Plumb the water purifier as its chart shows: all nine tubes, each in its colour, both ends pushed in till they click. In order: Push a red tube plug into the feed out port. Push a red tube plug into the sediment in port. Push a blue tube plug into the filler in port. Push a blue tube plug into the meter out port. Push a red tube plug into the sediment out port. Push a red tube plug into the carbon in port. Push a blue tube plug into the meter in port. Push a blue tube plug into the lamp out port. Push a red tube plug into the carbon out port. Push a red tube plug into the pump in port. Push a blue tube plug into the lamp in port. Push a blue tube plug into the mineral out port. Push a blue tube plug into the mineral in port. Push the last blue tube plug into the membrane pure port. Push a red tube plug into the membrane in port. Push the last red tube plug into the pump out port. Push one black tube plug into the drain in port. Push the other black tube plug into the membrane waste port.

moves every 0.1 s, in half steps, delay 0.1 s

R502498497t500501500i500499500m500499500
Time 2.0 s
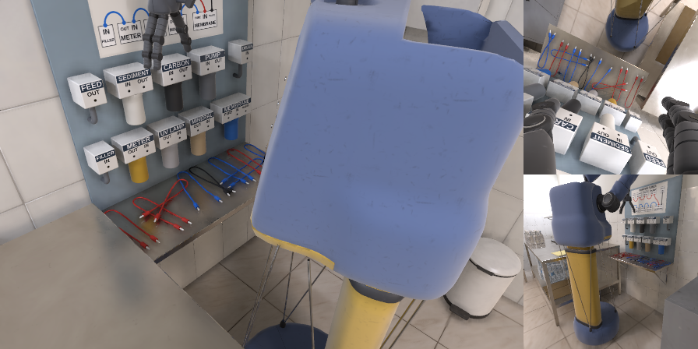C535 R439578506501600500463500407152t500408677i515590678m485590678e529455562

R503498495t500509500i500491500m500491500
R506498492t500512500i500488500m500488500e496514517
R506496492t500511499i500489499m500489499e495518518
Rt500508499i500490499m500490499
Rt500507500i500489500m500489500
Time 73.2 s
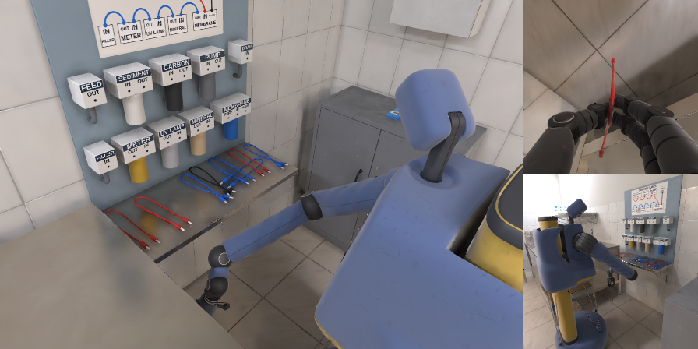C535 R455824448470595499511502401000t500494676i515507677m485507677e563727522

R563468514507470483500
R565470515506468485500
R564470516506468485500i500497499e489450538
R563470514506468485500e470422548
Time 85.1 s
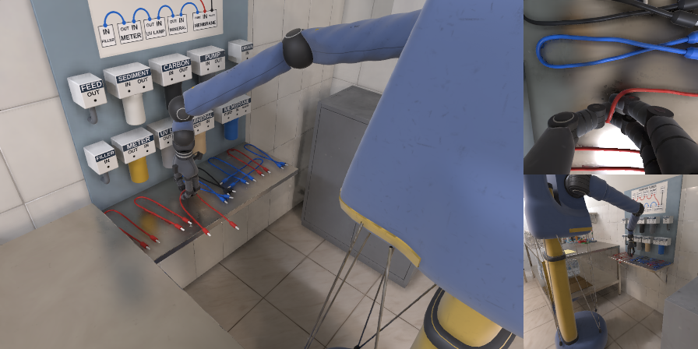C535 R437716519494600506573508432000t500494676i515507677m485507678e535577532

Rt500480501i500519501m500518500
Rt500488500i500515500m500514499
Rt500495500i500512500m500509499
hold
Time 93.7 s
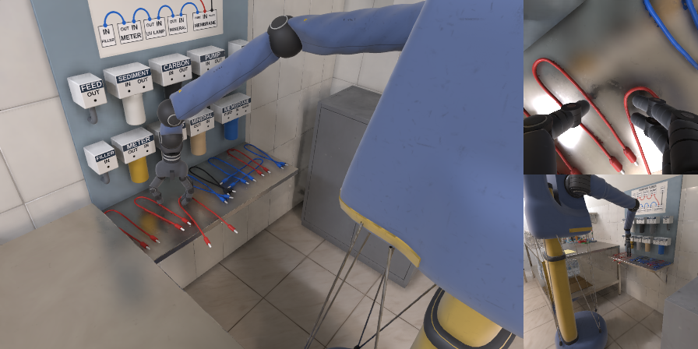C535 R426715507492600498597508521066t500455677i515543678m485544678e523566523

R504484498
R507476497
R512468496501498498500t500501500m500499500
R524466490502492497500t500505499i500497500m500497500
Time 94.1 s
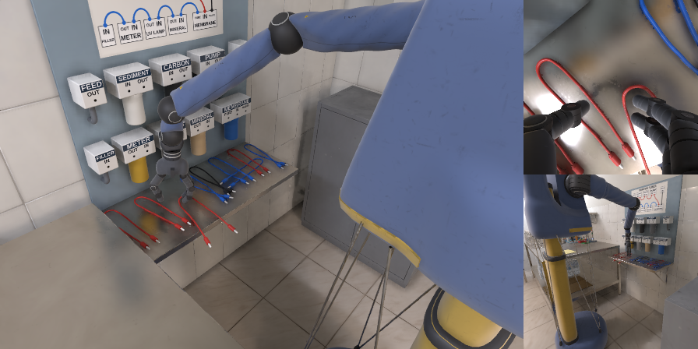C535 R427711507492600498597508521066t500455677i515543678m485544678e524564524

R534466485502486497500t500506500i500495500m500495500
R545468480502480494500t500505500i500495500m500495500
R554468476503476492500t500505500i500495500m500495500
R558470474503472492500t500505500i500495500m500495500
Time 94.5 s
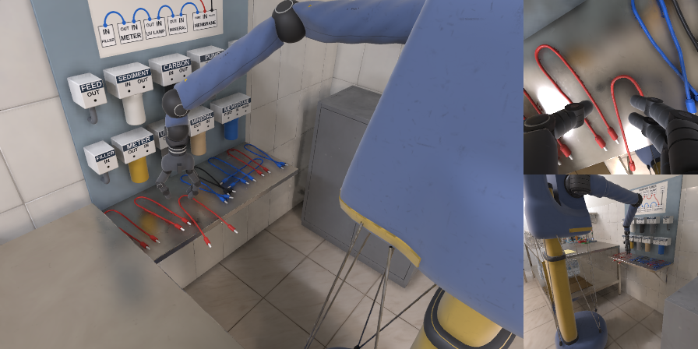C535 R435705504495600499595505532055t500461677i515539678m485539678e526557529

R560472475501472491500t500505500i500495500m500495500
R560480475500474493500t500505500i500495500m500495500
R562486476501474496500t500505500i500495500m500495500
R563492478501472498500t500505500i500495500m500495500
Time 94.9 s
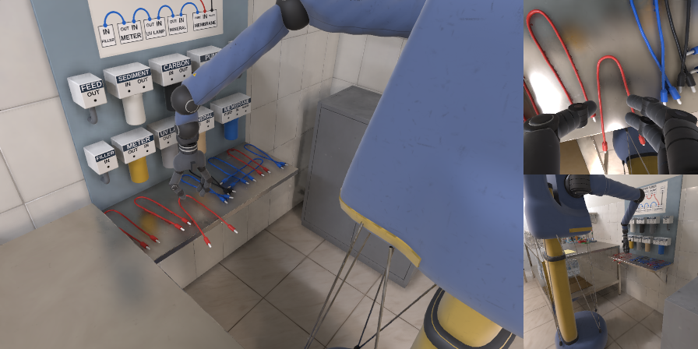C535 R450700499499600500586501552042t500468677i515532678m485533678e530547535

R565494479499472497500t500505500i500495500m500495500e517474518
R565496479499474497500t500504500i500495500m500495500
R555494479501476498500t500503500i500495500m500495500
R542496485501482498500i500499500m500499500e516504516
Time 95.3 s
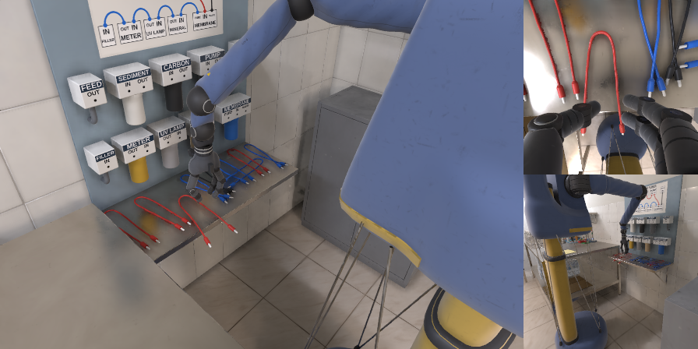C535 R461699495499600501575500566032t500473677i515527678m485528678e532542538

R523496491498490499500t500505499i500497499m500497499e514514515
R511498495t500501500i500499500m500499500
Rt500503499i500497499m500497499
Rt500498500i500499500m500499500
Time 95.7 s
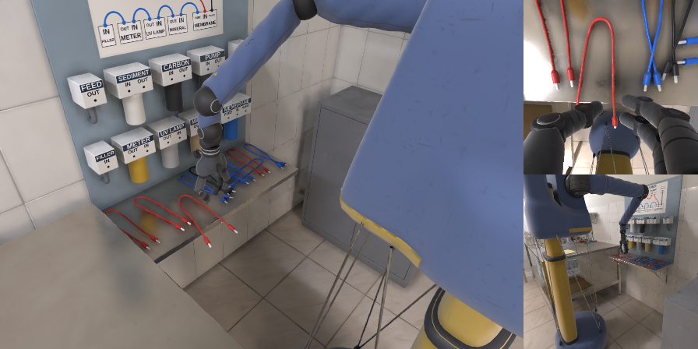C535 R466699494500600500571500571026t500476676i515525678m485525678e535542541

hold
R502498497m500500501
R507502493502498501500e507516504
R516506487502496501500e517534514
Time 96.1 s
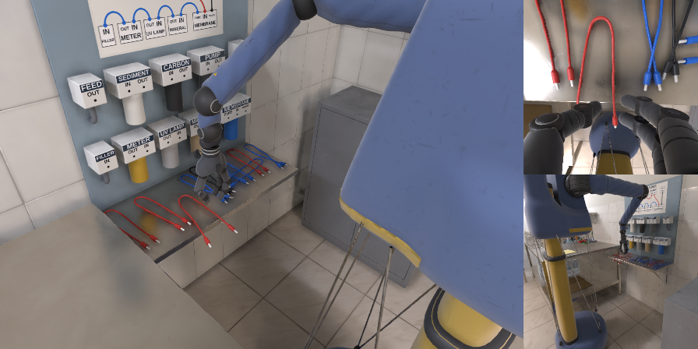C535 R466699494500600500571500571027t500475676i515524678m485524678e535542541

R529514479503494502500e522538517
R543520471503492502500i500501501m500501500e515534510
R549522463504490505500
R553530461504488505500t500499500
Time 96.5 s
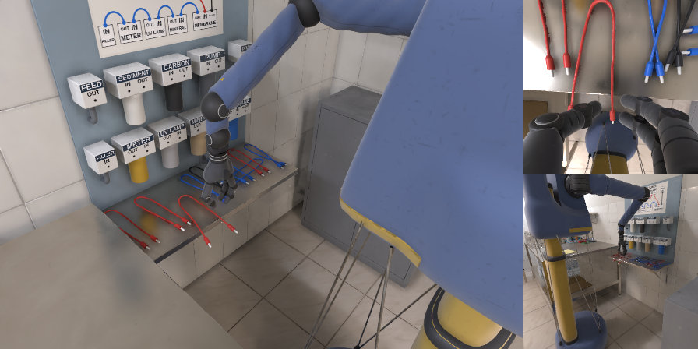C535 R473702489498600502567500574028t500475676i515525678m485525678e539548544

R548536465505490503500
R541538472503492502500
R526538479502494501500e517554507
R515536488502496501500e523564508
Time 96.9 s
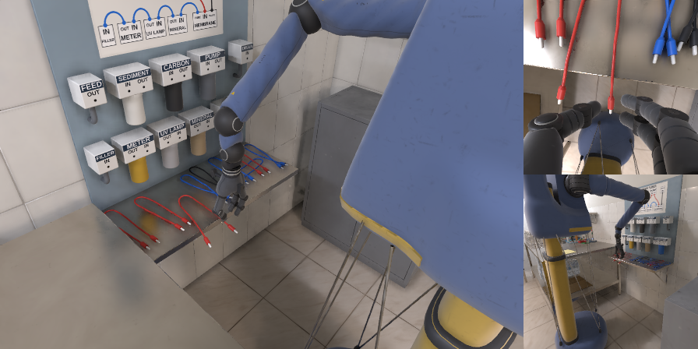C535 R483711483495600504561500579029t500474676i515525679m485525678e541556544

R509530494
R501516498
hold
R498500496
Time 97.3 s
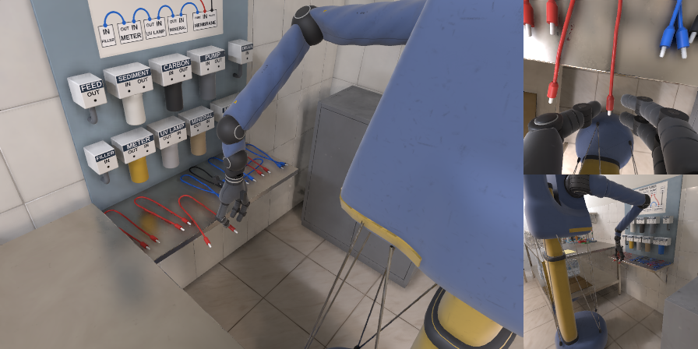C535 R484716482495600504561500579029t500474676i515525679m485525678e543562545

hold
hold
R501508498
R501520498498500499500
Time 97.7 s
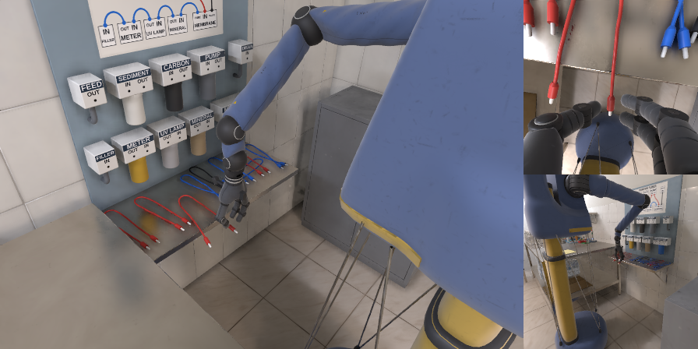C535 R483716482495600504561500579029t500474676i515525679m485525678e543563544

R498524499
R498524499498500499500
R499524497498498499500
R498522499
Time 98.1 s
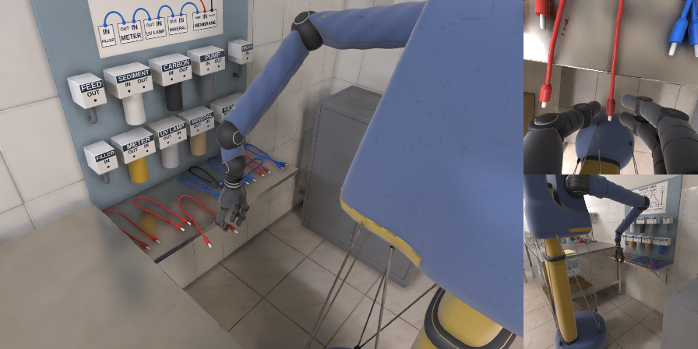C535 R483722482496600503560500580029t500474676i515525679m485525678e543567543

R498512499498500499500
hold
hold
hold
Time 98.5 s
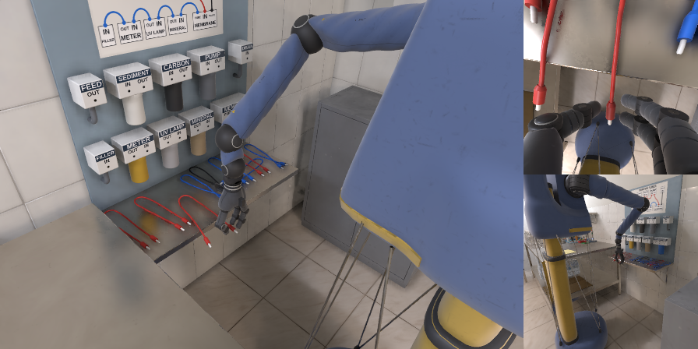C535 R483724482497600502560501580029t500474676i515525679m485525678e543569543

R498498499t500504501i500494500m500495500
R497500501
R500500500503500499500t500504500i500494499m500494499
Rt500506500i500494500m500494500
Rt500506500i500494500m500495500
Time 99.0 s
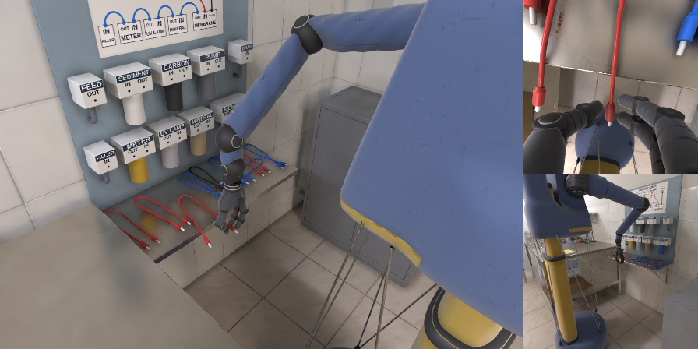C535 R483724483497600503560500580019t500478677i515519678m485520678e542569542

Rt500505500i500495500m500495500
Rt500506500i500494500m500495500
Rt500501500i500494500m500499500
Rt500502499i500499499m500498499
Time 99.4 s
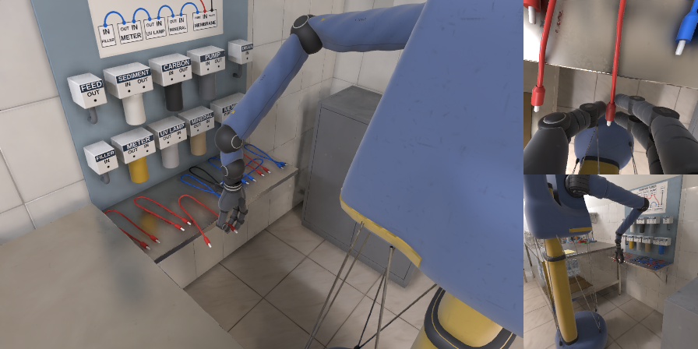C535 R483724483497600503560500580010t500482677i515514679m485516679e542569542

Rt500506497i500497498m500495498
Rt500511495i500494497m500492497
Rt500512495i500492497m500491497
hold
